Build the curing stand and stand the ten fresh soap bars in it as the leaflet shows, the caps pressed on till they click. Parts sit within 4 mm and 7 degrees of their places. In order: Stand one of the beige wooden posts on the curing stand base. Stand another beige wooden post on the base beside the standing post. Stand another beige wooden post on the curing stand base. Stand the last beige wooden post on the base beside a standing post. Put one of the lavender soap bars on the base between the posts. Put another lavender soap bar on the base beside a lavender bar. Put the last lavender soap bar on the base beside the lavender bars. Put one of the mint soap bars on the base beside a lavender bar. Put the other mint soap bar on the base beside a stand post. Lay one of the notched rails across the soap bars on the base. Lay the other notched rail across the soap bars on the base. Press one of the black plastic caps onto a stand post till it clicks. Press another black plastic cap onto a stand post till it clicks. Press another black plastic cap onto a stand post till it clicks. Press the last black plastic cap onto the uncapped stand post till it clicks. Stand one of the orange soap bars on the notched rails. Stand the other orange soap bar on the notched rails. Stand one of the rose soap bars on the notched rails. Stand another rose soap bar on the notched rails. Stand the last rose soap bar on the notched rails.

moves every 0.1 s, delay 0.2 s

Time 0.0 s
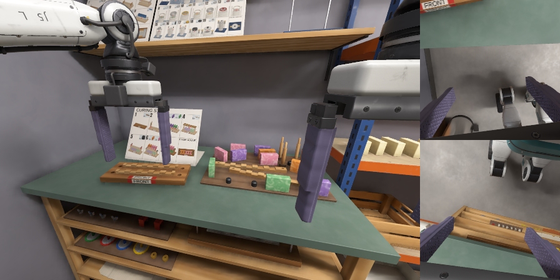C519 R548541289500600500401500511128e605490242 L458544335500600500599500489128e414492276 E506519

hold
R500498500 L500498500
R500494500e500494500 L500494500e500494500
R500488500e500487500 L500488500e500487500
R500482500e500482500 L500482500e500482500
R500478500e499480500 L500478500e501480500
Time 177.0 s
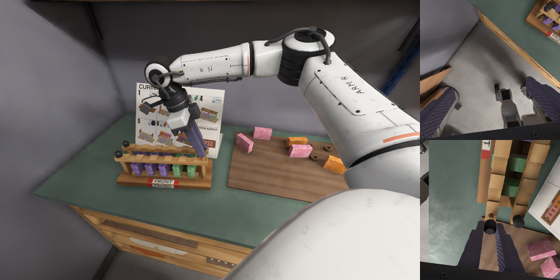C540 R495595346534594498506500600021e546520335 L397536280500600500581500559128e404485206 E464540

R500509500
R500509500
R500506500
hold
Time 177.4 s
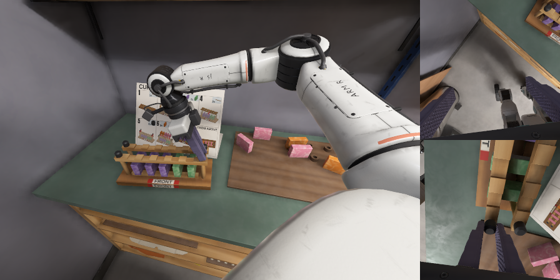C540 R495600346534594498506500600021e545523336 L397536280500600500581500559128e404485206 E464540

hold
hold
R500505500
R500511500
R500513500499500500500
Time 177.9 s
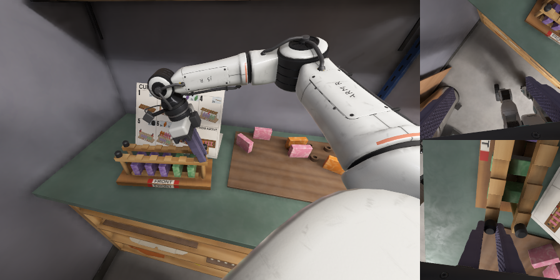C540 R495601346534594498506500600021e545524336 L397536280500600500581500559128e404485206 E464540

R501515501
hold
R502512500
R502503500
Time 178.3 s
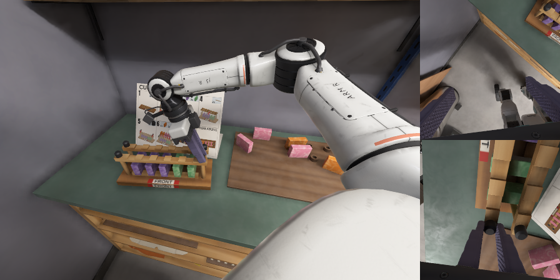C540 R495602346534594498506500600022e544525337 L397536280500600500581500559128e404485207 E464540

R501495500
R501493500
hold
hold
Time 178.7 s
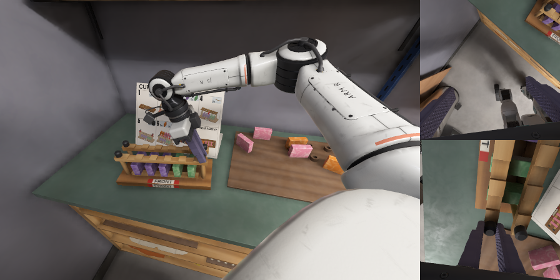C540 R495602346534594498506500600021e545524336 L397536279500600500581500559128e404485206 E464540

R500499500500500499500
hold
hold
R501503500
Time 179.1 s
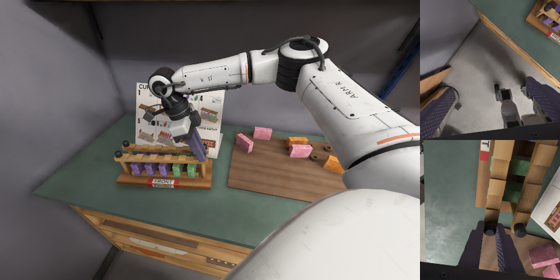C540 R495601346534594498506500600021e545524336 L397536280500600500581500559128e404485206 E464540

R501505500500500500515
hold
R500501500
hold
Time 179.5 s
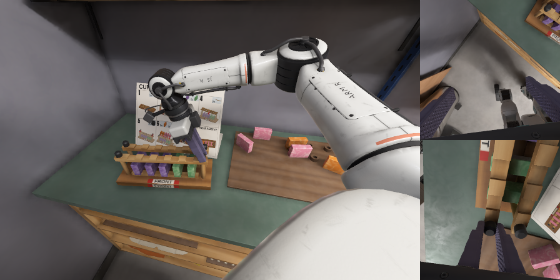C540 R495602346534594498506500600021e545524336 L397536280500600500581500559128e404485206 E464540

hold
hold
R500499500
R500489500
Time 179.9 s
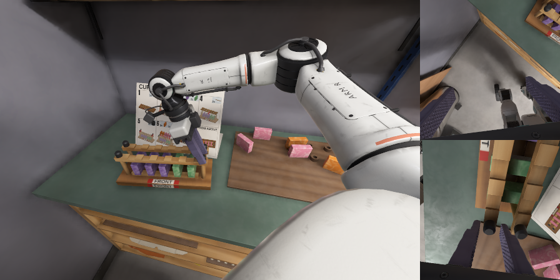C540 R495602346534594498506500600036e545524336 L397536280500600500581500559128e404485206 E464540

R502478500500500500505
R512471505
R524472510e524485497
R535485515500499501500
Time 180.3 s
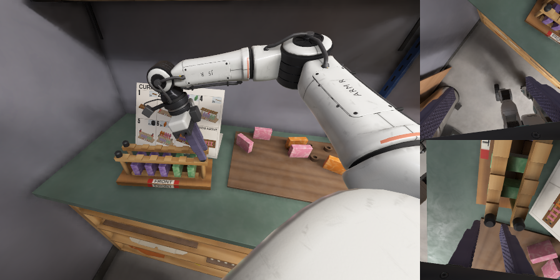C540 R496595346534594498506500600036e546522336 L397536280500600500581500559128e404485206 E464540

R543499518
R546507519500499500500
R546511520500499500500
R545512520500499500500
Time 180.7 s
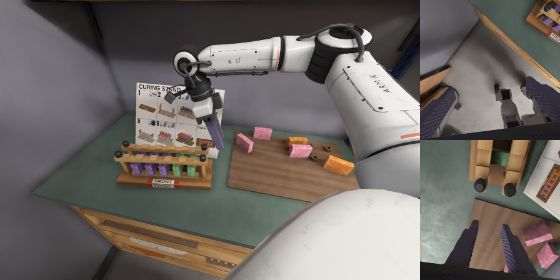C540 R512590353533594498505500600041e560519335 L397536280500600500581500559128e404485206 E464540

R545511519500499500500
R546511519500499500500
R546512519500498501500e533508488
R545512519
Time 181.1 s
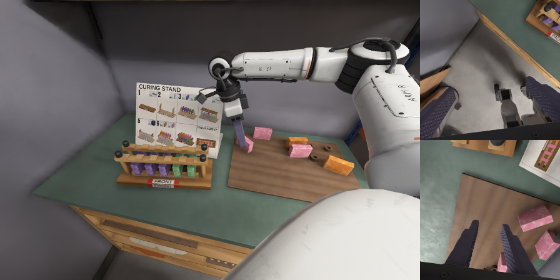C540 R533596362532595499503500600041e577524332 L397536280500600500581500559128e404485206 E464540

R544511520501499500500
R545512520501499500500
R546512519
R546511519500499501500
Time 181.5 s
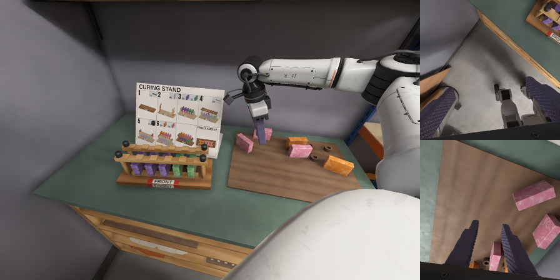C540 R553601371531595499501500600041e591529327 L397536280500600500581500559128e404485206 E464540

R545511519500498501500
R544511520
R545512520501499500500
R545512519501499500500
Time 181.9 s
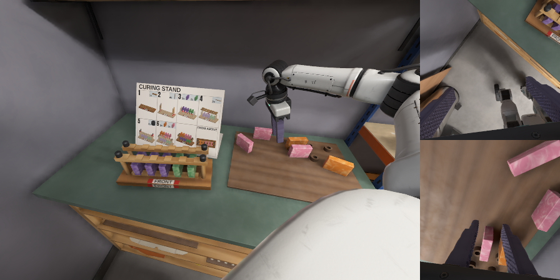C540 R573606379529596499499501600041e600534322 L397536280500600500581500559128e404485206 E464540

R544511519501499501500
R539510517
R533508515501499500500
R525506511e498499501
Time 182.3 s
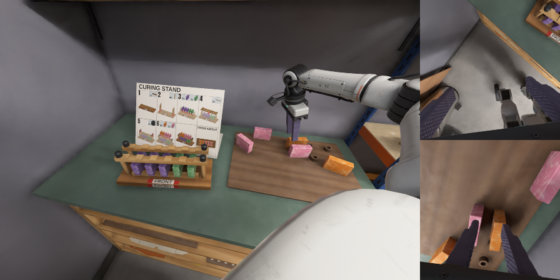C540 R593611388528596500498500600041e603536319 L397536280500600500581500559128e404485206 E464540

R518504508500499500500e497497502
R509502505
hold
hold
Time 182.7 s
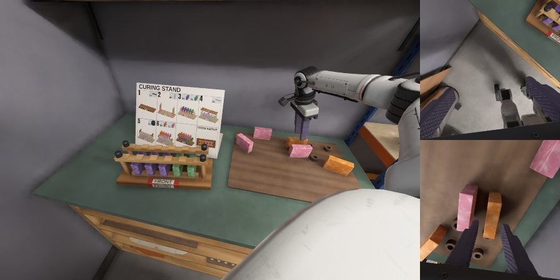C540 R603614392527596500497501600041e603536320 L397536280500600500581500559128e404485206 E464540

hold
R499505499
R499512499
R500520500
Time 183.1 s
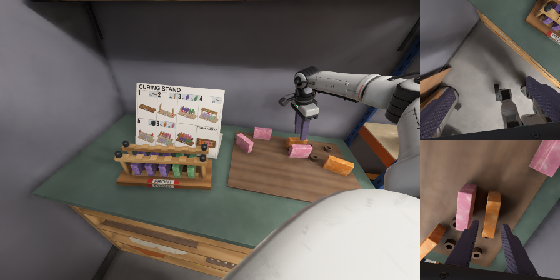C540 R603614393527596501496500600041e602536320 L397536280500600500581500559128e404485206 E464540

R500523501
R500518500
R499511500
R500505500
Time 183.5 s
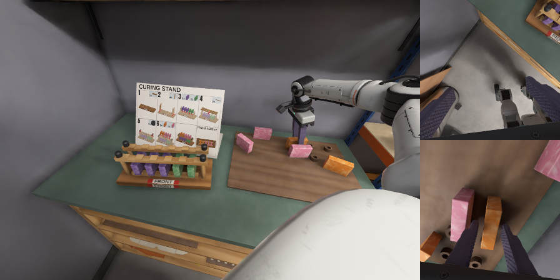C540 R603623392528596500497501600041e601538321 L397536280500600500581500559128e404485206 E464540

hold
R500500500
hold
R500500500501500500460
hold
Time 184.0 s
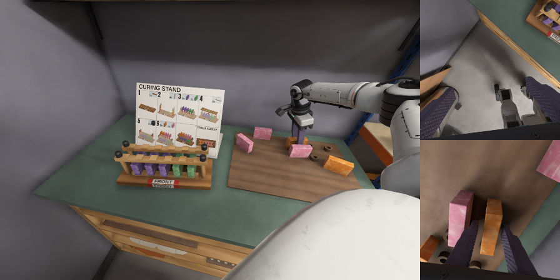C540 R603625392528596501497500600041e600538322 L397536280500600500581500559128e404485206 E464540

hold
hold
hold
R500500500
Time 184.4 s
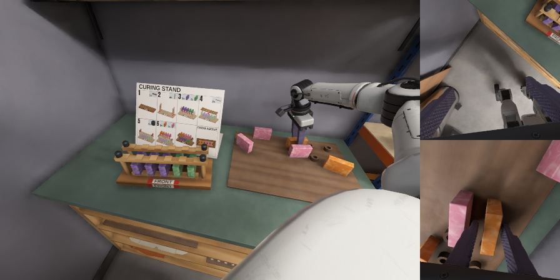C540 R603625392528596501497499600031e601538321 L397536280500600500581500559128e404485206 E464540

R500498500
R499487500
R495475499500499500500
R482468496499495500500
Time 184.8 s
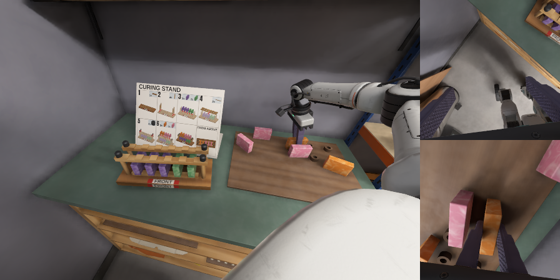C540 R603624392528596501497500600024e601538321 L397536280500600500581500559128e404485206 E464540

R468466494499492500500
R458472492500490499500
R452480490500488500500
R449485490499487500500
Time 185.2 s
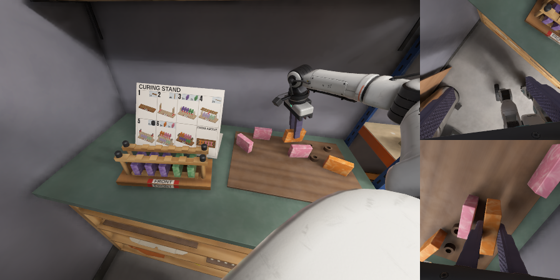C540 R593610391527596504488499599024e603536319 L397536280500600500581500559128e404485206 E464540

R448486490499487500500
R447487490499487500500
R447487490500487501500
R448487489500487501500e482488511
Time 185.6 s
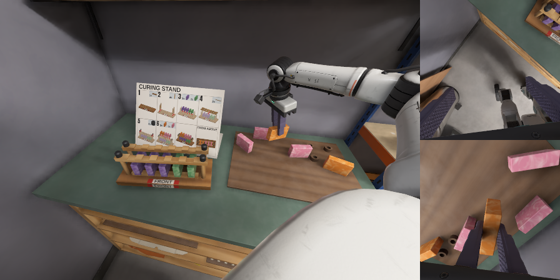C540 R570603386527596509468500595024e601534321 L397536280500600500581500559128e404485206 E464540

R448487489499487501500
R448486490500487500500
R448486490500487500500
R448487490500487500500
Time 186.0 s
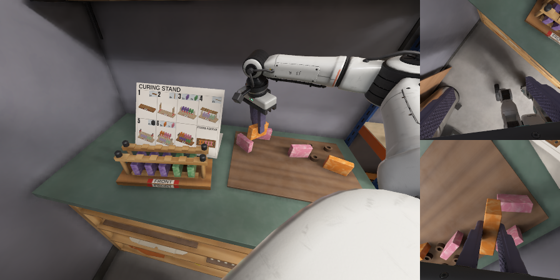C540 R547597381524596514450500586024e592529326 L397536280500600500581500559128e404485206 E464540

R448487489500487501500
R447486489500487501500e468486509
R447486490500487500500
R448486490500487500500
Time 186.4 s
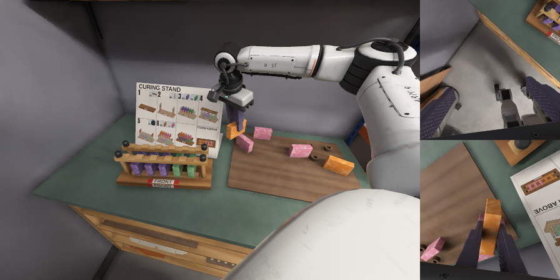C540 R524591376521596519433500575024e580525332 L397536280500600500581500559128e404485206 E464540

R448487490500487501500
R448487490500487501500
R448487489500487500500
R447486489500487500500
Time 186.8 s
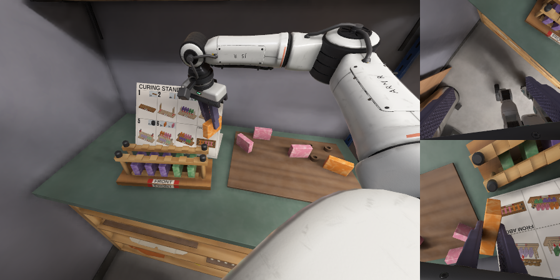C540 R500585372517596522420500560024e563520335 L397536280500600500581500559128e404485206 E464540

R447486489500487501500e458490495
R448487490500487501500
R448487490501487501500
R447489489501487500500
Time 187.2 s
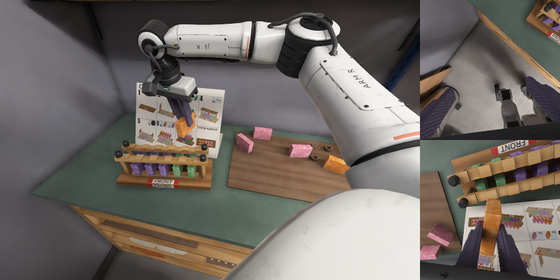C540 R477580367512596525410501543024e544516334 L397536280500600500581500559128e404485206 E464540

R446491489501487500500
R446495489500487501500
R447502490500487501500
R452514491501488501500
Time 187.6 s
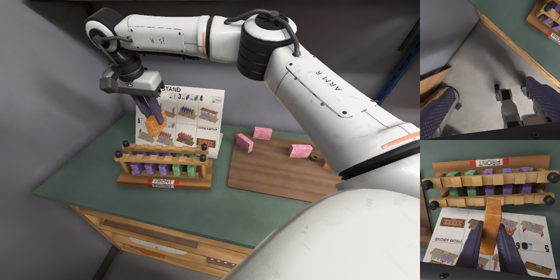C540 R453575361507596526403501524024e524515328 L397536280500600500581500559128e404485206 E464540

R459525492501489501500
R473529496501493501500
R487529499501497500500
R496524500
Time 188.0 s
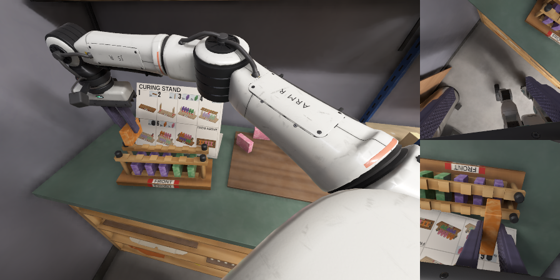C540 R433583357502596527400500507024e506521319 L397536280500600500581500559128e404485206 E464540

R500517500
R501508500500500501500
R500503500
hold
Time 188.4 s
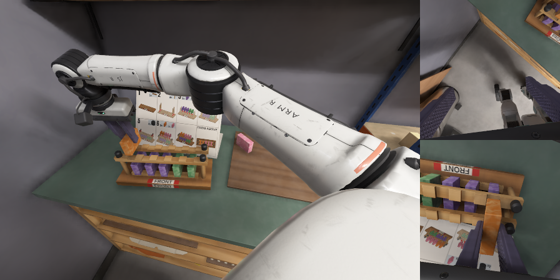C540 R431592357502596528400500505024e503527318 L397536280500600500581500559128e404485206 E464540

hold
R501503500
R501507499
R501509500
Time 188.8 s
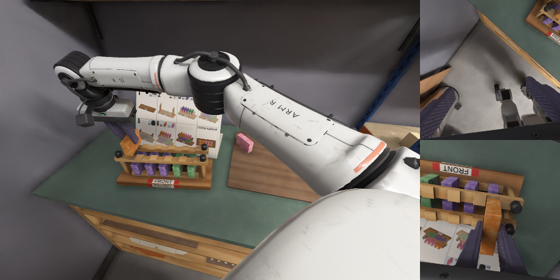C540 R431593357501596528400500505024e503527318 L397536280500600500581500559128e404485206 E464540

R500508500
R500506500
R500505500
hold
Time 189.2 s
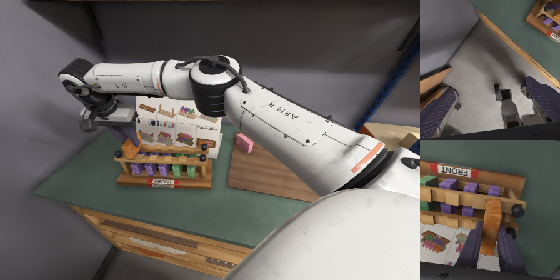C540 R432596357501596528400500505024e504528319 L397536280500600500581500559128e404485206 E464540

hold
hold
hold
R500500500500500500515
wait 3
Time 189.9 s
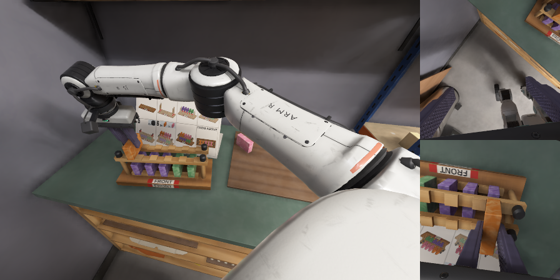C540 R432597357501596527400500505024e503529319 L397536280500600500581500559128e404485206 E464540

hold
hold
R500494500
R500482500
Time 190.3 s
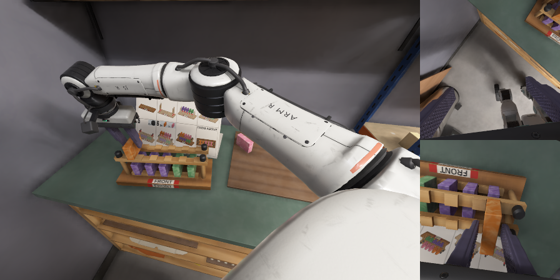C540 R432597357501596527400500505039e503529319 L397536280500600500581500559128e404485206 E464540

R503469500500501500500
R507458499500502500500
R518457499499505500510
R533465500498510500500
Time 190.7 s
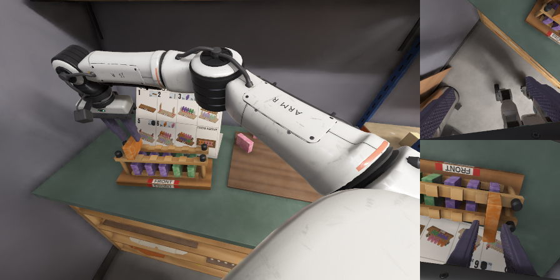C540 R433587357501596528400500506039e504525319 L397536280500600500581500559128e404485206 E464540

R545478501498514500500
R552491500497515500500
R554500500497516500500e547491519
R554506500497517500500
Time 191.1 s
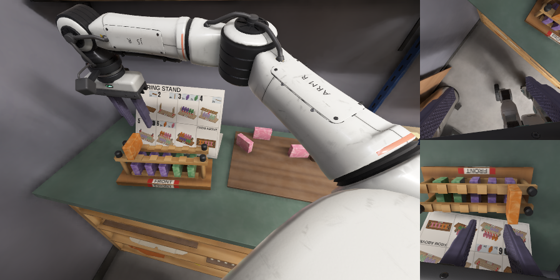C540 R448574357505597525402499522049e515516324 L397536280500600500581500559128e404485206 E464540

R554510499497517500500
R554512499497516500500
R554513500497516500500
R554514500498517500500
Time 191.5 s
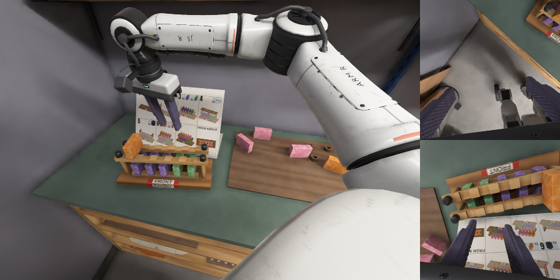C540 R472577357509597520411499545049e537514332 L397536280500600500581500559128e404485206 E464540

R553513499498517501500
R552513499497516501500
R553513499497516501500
R553513499498516501500e547509491
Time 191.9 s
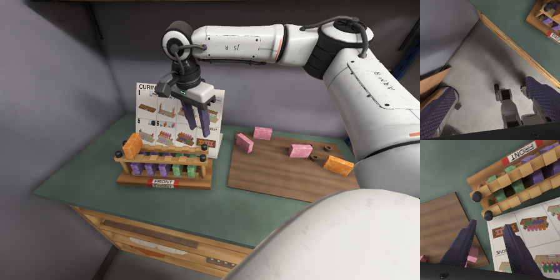C540 R495582357512598515425499566049e559517334 L397536280500600500581500559128e404485206 E464540

R552512500498516501500
R551512500498516501500
R552513500499515500500
R552513499499515501500
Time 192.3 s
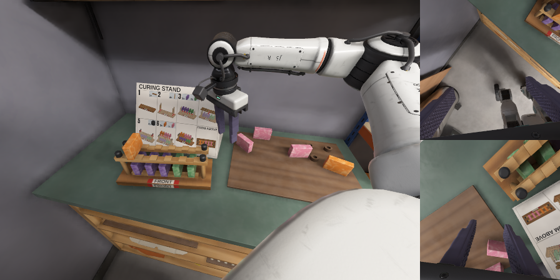C540 R518588357512599509443499582049e580522331 L397536280500600500581500559128e404485206 E464540

R551512499499516501500
R551512500499516501500
R551512500499516501500
R551512500499516502500
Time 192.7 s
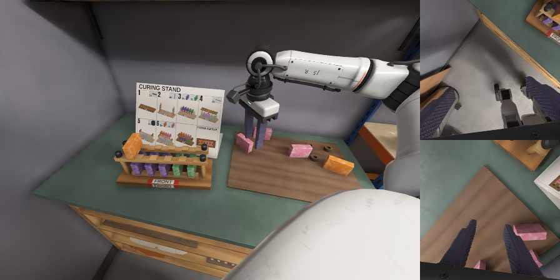C540 R541593357511599505465499594049e599531322 L397536280500600500581500559128e404485206 E464540

R551512500499516502500
R552513500499515501500
R552513500500515501500
R551512501500516501500e516519472
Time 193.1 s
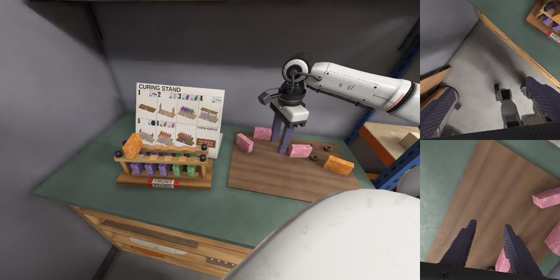C540 R564599357508600501489500599049e613540309 L397536280500600500581500559128e404485206 E464540

R550512500500516501500
R550512501501516501500
R552512501501516501500
R551512501500515502500e507511479
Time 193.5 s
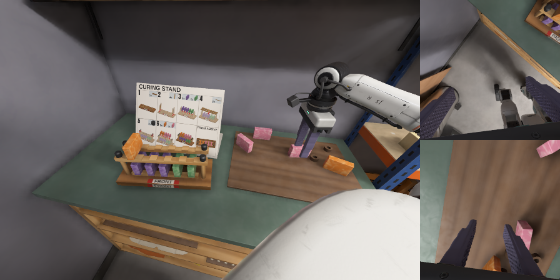C540 R587604357506600499513500599049e621548296 L397536280500600500581500559128e404485206 E464540

R551512500501515502500e505510483
R551512501501516501500e504507485
R548511501501515500500e502506490
R542510501501513500500
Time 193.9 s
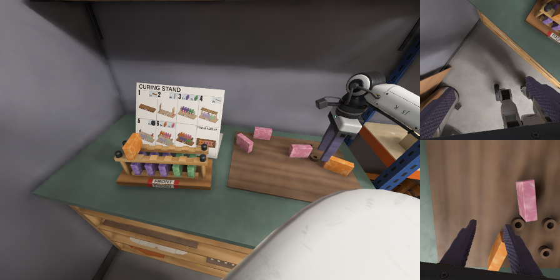C540 R610610357502600499537500593049e625553286 L397536280500600500581500559128e404485206 E464540

R535509501501511501500
R526506501501508500500
R515503501501504499500
R506501500
